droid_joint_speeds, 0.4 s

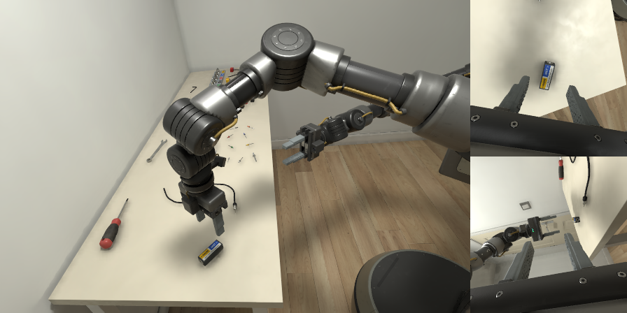R joints 57 -4 -84 82 -1 -2 -34, 481 305 125, 15 99 0, 0 0 -100, 50. L joints 110 17 106 82 71 22 -94, 454 629 110, 1 0 -100, -99 -10 -1, 60. Torso joints 651. Camera 49 812 606, 66 -48 -58, -65 -75 -13

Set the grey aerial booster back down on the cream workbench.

done
